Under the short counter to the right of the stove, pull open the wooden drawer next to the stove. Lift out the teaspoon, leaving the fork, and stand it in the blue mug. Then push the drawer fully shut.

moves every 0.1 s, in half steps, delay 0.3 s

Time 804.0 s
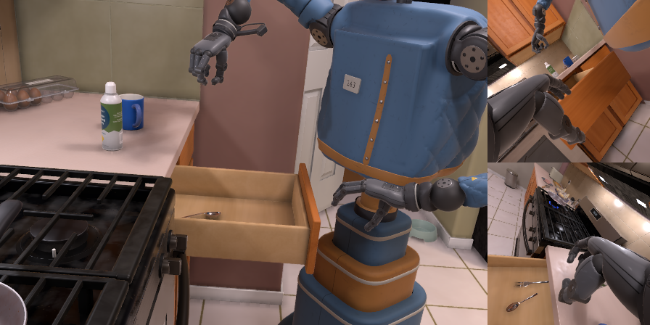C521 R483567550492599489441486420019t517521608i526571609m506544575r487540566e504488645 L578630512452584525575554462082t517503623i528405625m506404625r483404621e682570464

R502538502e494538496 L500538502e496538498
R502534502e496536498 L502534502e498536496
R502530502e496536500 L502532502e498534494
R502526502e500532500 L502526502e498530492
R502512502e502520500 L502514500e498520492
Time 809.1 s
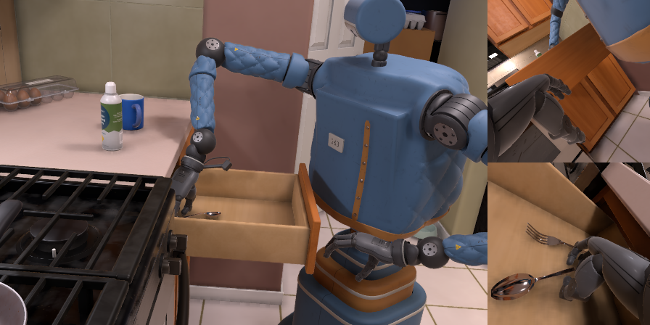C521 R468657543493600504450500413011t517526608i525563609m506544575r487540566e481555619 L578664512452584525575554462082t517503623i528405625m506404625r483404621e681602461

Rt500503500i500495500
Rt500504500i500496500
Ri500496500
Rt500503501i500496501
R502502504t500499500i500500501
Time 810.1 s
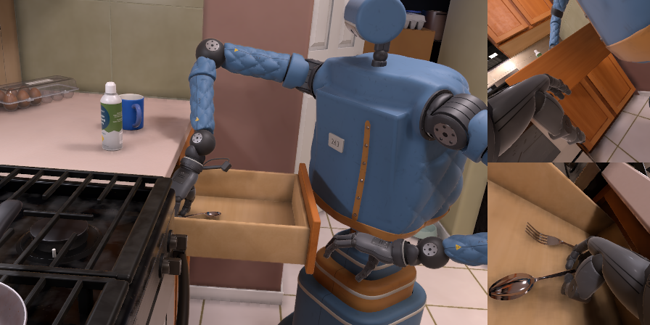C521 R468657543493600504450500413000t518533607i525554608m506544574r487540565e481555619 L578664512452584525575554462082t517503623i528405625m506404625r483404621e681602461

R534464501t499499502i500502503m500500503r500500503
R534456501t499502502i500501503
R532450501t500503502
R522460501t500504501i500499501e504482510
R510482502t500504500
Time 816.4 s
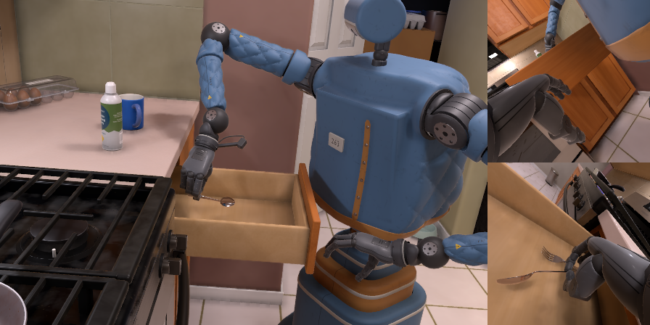C521 R479640542488599498470494405000t517538606i524550609m506545564r486543557e484544626 L578664512452584525575554462082t517503623i528405625m506404625r483404621e681602462

hold
hold
R504470502500502504500
R508440502500502508500e514462510
R510414502500504510500e519458523
R510400502502506512500e519464533
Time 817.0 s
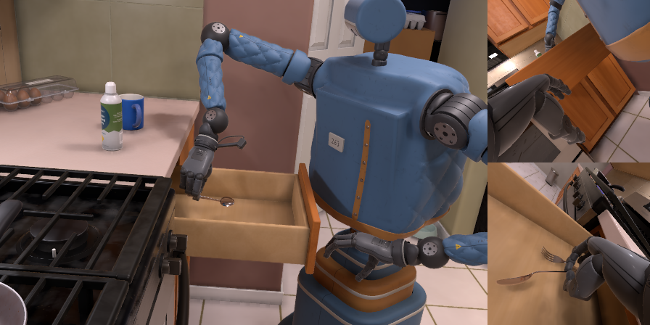C521 R479640542488599498470494405000t516538606i524550609m506545564r486543557e484544626 L578664512452584525575554462082t517503623i528405625m506404625r483404621e681602462

R510392502502506514500e521464533
R508392506502506514500e523464533
R498392512502506514500e529458531
R489396518502506516500e537448531
R477400527503508518500e537456537
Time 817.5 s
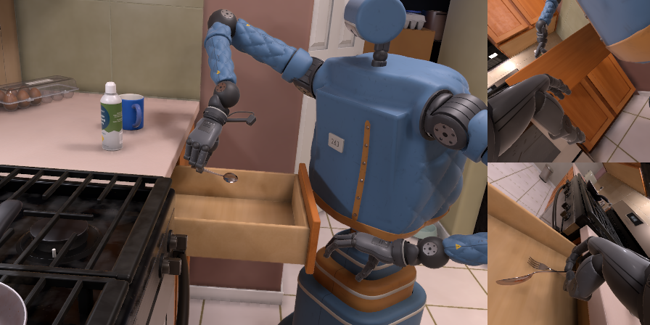C521 R481617542478598499466492406000t516538606i524550609m506545564r486543557e489534633 L578664512452584525575554462082t517503623i528405625m506404625r483404621e681602461

R467406535503508520500e535468541
R457414541503508522500
R451420547503510522500
R445426552503510522500
R440432554503510522500
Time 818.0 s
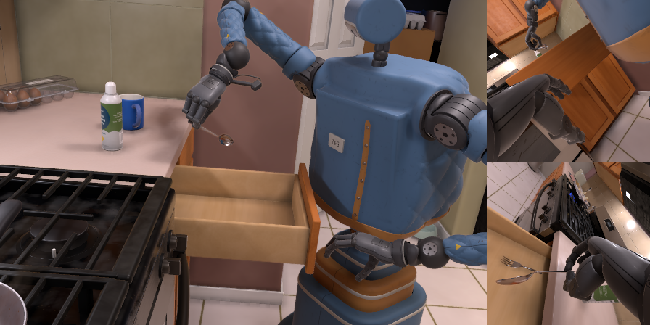C521 R474587549461592503462487409000t516538606i524550609m506545564r486543557e500521646 L578664512452584525575554462082t517503623i528405625m506404625r483404621e681602461

R438436554503510522500t501504500i499491493
R436440556503510524500
R434446558503510524500
R430452560503510524500
R428462562503510526500
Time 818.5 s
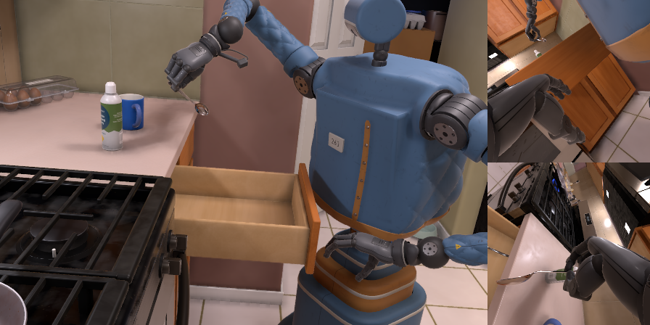C521 R457568563443582509457480412000t516538606i524549609m506545564r486543557e507523658 L578664512452584525575554462082t517503623i528405625m506404625r483404621e681602461

R426472564503510526500e497540530
R422482566503510526500
R420492566503510526500
R422498566503510526500
R424504564503510524500
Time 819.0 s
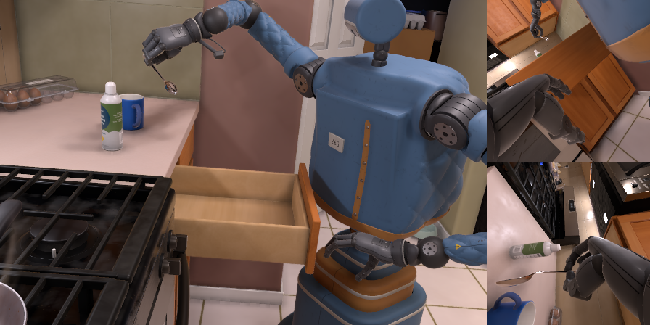C521 R436557581427566517454472416000t516538607i524549609m506545564r486543557e507532668 L578664512452584525575554462082t517503623i528405625m506404625r483404621e681602461

R436504554503510520500
R451502541500508516500
R475500523500504510500
hold
hold
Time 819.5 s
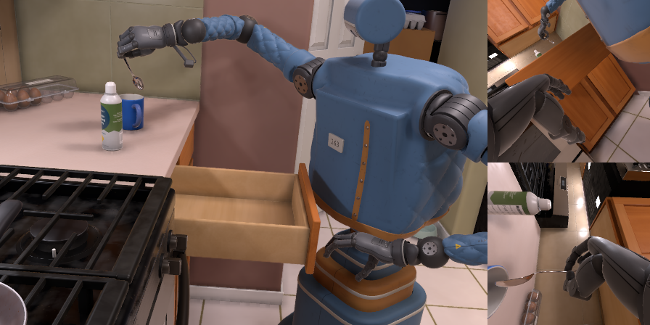C521 R415557597417549526454464419000t516538607i524549609m506545564r486543557e506542672 L578664512452584525575554462082t517503623i528405625m506404625r483404621e681602461

hold
hold
hold
hold
R504496500
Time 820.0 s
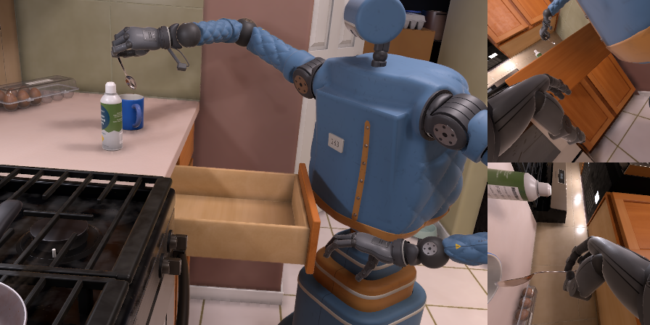C521 R412558599416547527454462420000t516538607i524549609m506545564r486543557e506543672 L578664512452584525575554462082t517503623i528405625m506404625r483404621e681602461

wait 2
R502516500498500502500
R500538498494502504500
R500558498
R504564498498502502500
R506566498
R508564498
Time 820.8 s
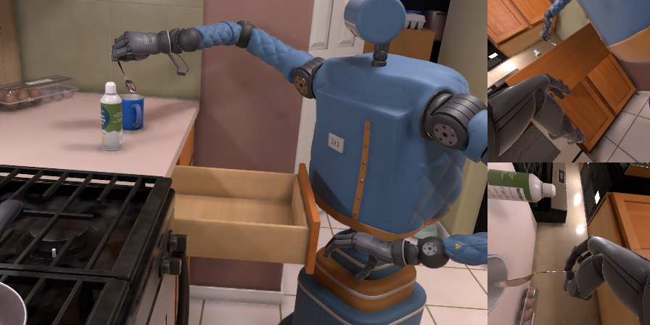C521 R412562599415546526454460421000t516538607i524549609m506545564r486543557e505545673 L578664512452584525575554462082t517503623i528405625m506404625r483404621e681602461

R508556500
R506544500
R504528500
R502516500
R502506500
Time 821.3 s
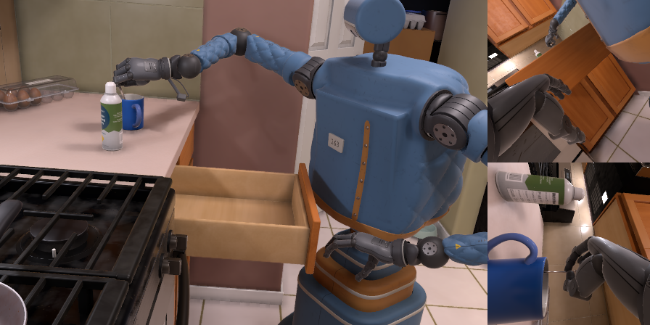C521 R413581598415545527453459422000t516538607i524549609m506545564r486543557e502552672 L578664512452584525575554462082t517503623i528405625m506404625r483404621e681602461

hold
hold
Rt502503500i500493494
Rt501501500i500498498
Rt500499500i500501500
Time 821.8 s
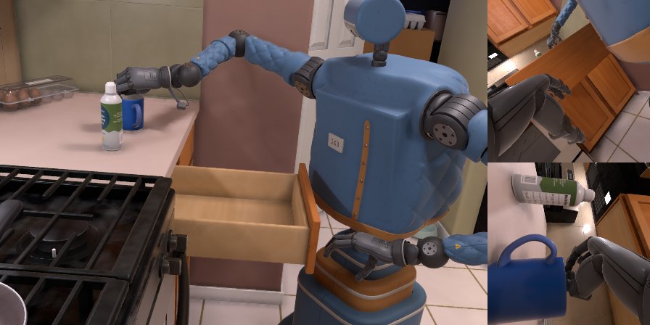C521 R413585598415545527453459421000t516538607i524549609m506545564r486543557e501553672 L578664512452584525575554462082t517503623i528405625m506404625r483404621e681602461

Rt500498500
Rt500497500i500501500
Rt500497500i500502500
Rt500493502i501507500m500500502r500499502
Rt500489502i501515500m500499505r500499505
Rt501491502m500498507r500497507
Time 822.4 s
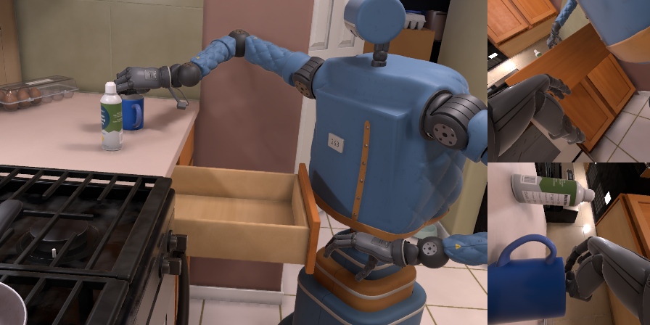C521 R413585598415545527453459421000t516536606i524551610m506545564r486543557e501552672 L578664512452584525575554462082t517503623i528405625m506404625r483404621e681602461

Rt501496500i501508499m500499507r500498507
Rt501501499m500500506r500499505
Rr500500503
R504494502
R512482504m500500501r500500501
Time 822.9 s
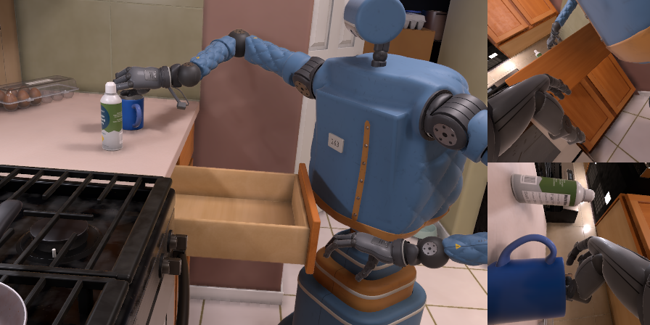C521 R413585598415545527453459421012t517526608i526566609m506543571r487540564e501552672 L578664512452584525575554462082t517503623i528405625m506404625r483404621e681602461

R522466505m500500501
R528446505
R528428505
R516412504
R504404502
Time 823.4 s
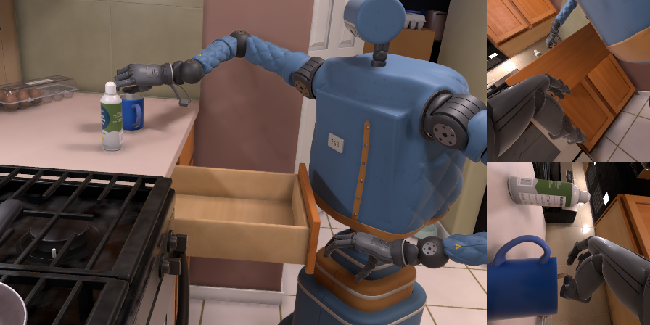C521 R416582598415545527453459421011t517527607i526566609m506544574r487540566e503553674 L578664512452584525575554462082t517503623i528405625m506404625r483404621e681602461

R500412500
R500432500e500474490
R500460500500500502500
hold
hold
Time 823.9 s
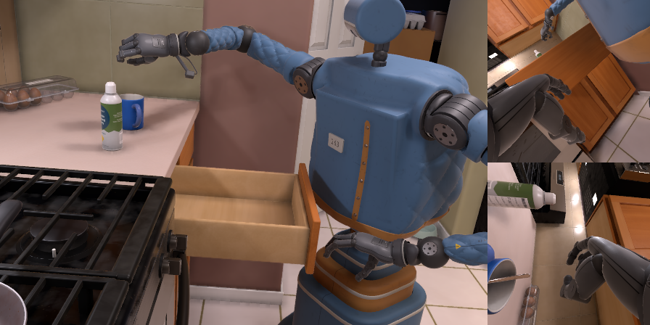C521 R419558599415545527453459421011t517528607i526566609m506544575r487540566e506547675 L578664512452584525575554462082t517503623i528405625m506404625r483404621e681602461

hold
hold
hold
R502498502
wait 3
L492492504502496504500
L482486511504492508500
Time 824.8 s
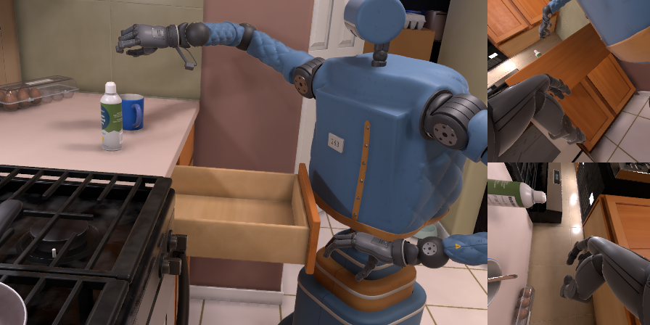C521 R418555599415545527454459421011t517528607i526566609m506544575r487540566e506547675 L578664512452584525575554462082t517503623i528405625m506404625r483404621e681602461

L474480515504490512500
L466478517504488514500
L459478519506488516500
L448478517506488516500
L426486512504488510500
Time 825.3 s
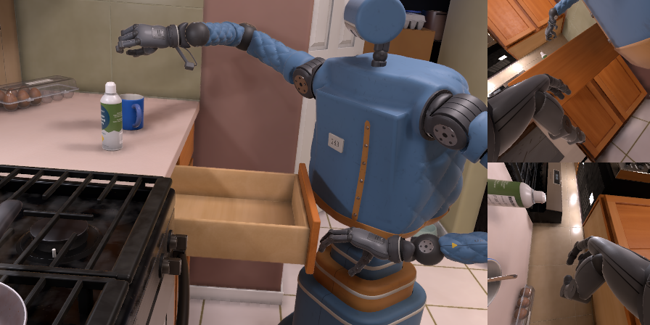C521 R418555599415545527454459421011t517528607i526566609m506544575r487540566e506547675 L572660515444579524573561469082t517503623i528405625m506404625r483404621e683610469

L404494509502490506500r500495500
L396498507500492506500r499494500
L396498507500492506500r499493500
L396498507502490506500
L396498505502490504500r499494499
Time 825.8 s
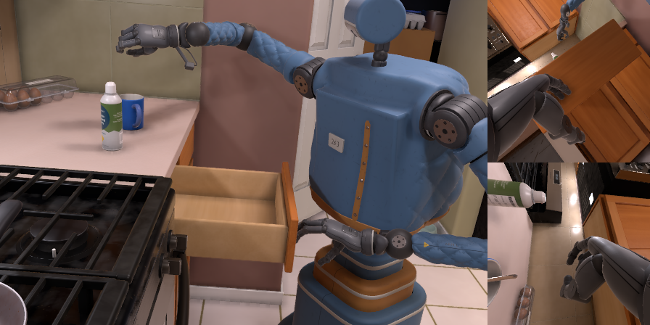C521 R418555599415545527454459421011t517528607i526566609m506544575r487540566e506547675 L553658518435573521569569478082t517503623i528405625m506404625r483408621e674624475

L398498505500492504500
L398498505500492506500
L398500507500490506500
L396500507500490504500
L396498505500490504500r500498500
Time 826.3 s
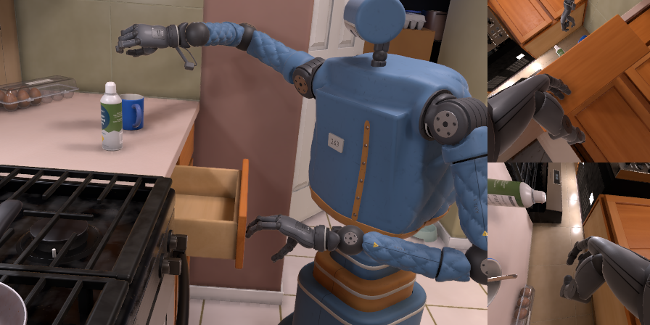C521 R418555599415545527454459421011t517528607i526566609m506544575r487540566e506547675 L520658519429569515567572486082t517503623i528405625m506404625r483403621e643641482

L398498505502492506500r500499500
L398498505502492506500
L402498505500490504500
L418498504r500499500
L438498502500496502500
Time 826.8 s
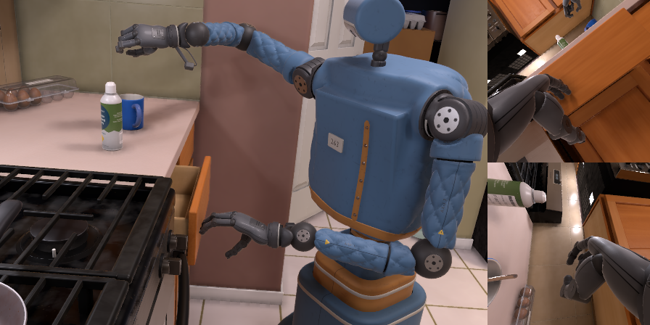C521 R418555599415545527454459421011t517528607i526566609m506544575r487540566e506547675 L490658521425565510565576492082t517503623i528405625m506404625r483403621e617645496

L454496499r500501500
L464496501r500502500
L472496501
L478496501
L490498500
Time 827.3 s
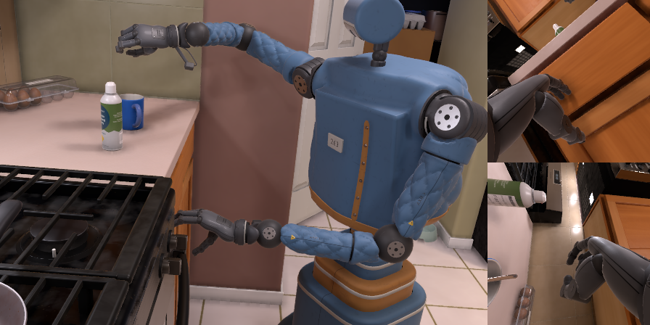C521 R418555599415545527454459421011t517528607i526566609m506544575r487540566e506547675 L473658521424564507564577495082t517503623i528405625m506404625r483403621e601642504

L500498498
L514496498i500497500
L536492499
L558488498e549514473
L568486498
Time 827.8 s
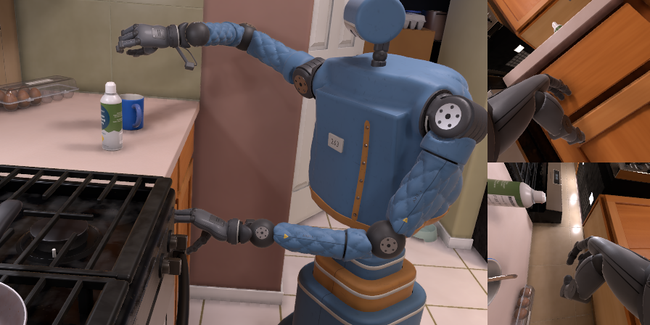C521 R418555599415545527454459421011t517528607i526566609m506544575r487540566e506547675 L471658521424564507564577495081t517503623i528405625m506405625r483404621e599642504

L562488498i500501500
L548490501
L526494501
L510498500
hold
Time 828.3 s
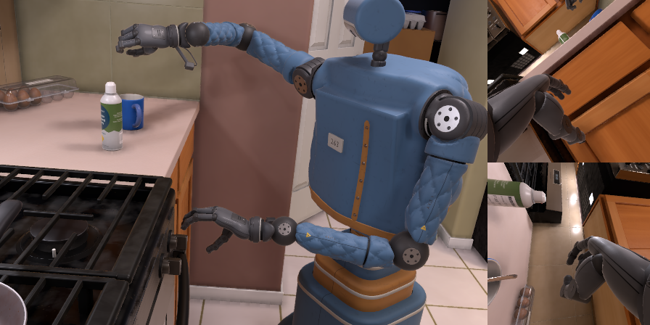C521 R418555599415545527454459421011t517528607i526566609m506544575r487540566e506547675 L485656521424564506564576495082t517503623i528404625m506404625r483404621e611645499

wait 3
L502496498
hold
L502496498
hold
hold
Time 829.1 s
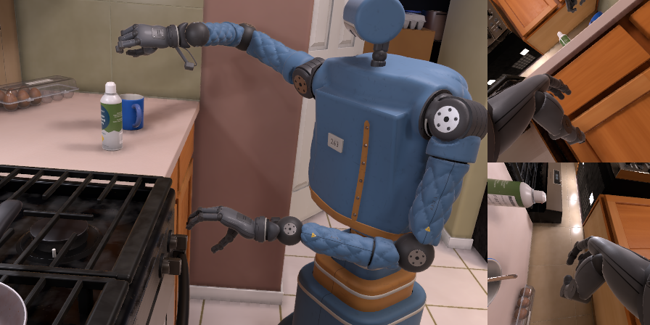C521 R418555599415545527454459421011t517528607i526566609m506544575r487540566e506547675 L487655521424564507564576495082t517503623i528405625m506404625r483404621e615645498

hold
hold
hold
hold
hold
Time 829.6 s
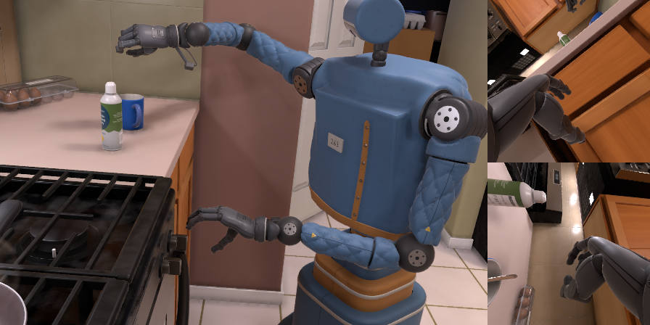C521 R418555599415545527454459421011t517528607i526566609m506544575r487540566e506547675 L487655521424564507564576495082t517503623i528405625m506404625r483404621e615645498

hold
hold
hold
hold
hold
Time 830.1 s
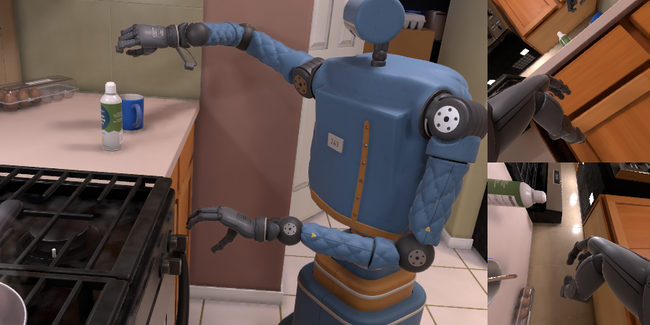C521 R418555599415545527454459421011t517528607i526566609m506544575r487540566e506547675 L487655521424564507564576495082t517503623i528405625m506404625r483404621e614645498

done
